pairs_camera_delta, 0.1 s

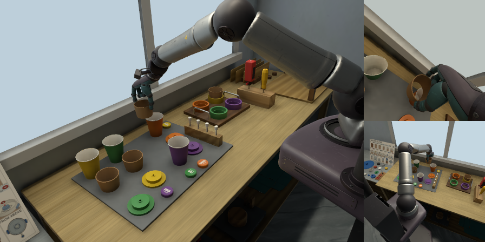R -156 -68 1073, 5 87 49, -80 -26 54, 47, tips 15 4 125, 15 89 125, 6 44 63, -10 41 57, -22 42 52. Base. Camera 645, -5 -87 -49

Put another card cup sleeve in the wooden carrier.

position x=+44 y=-38 z=+35 rotation rx=-0.1 ry=+3.4 rz=+1.6 grip=-15 thumb thumb_x=+0 thumb_y=+9 thumb_z=+0 index index_x=+0 index_y=-9 index_z=+0 middle middle_x=+0 middle_y=+1 middle_z=-1 ring ring_x=+0 ring_y=+1 ring_z=-1 little little_x=+0 little_y=+0 little_z=-1 | base forward=+0 left=+0 turn_left=+0.0
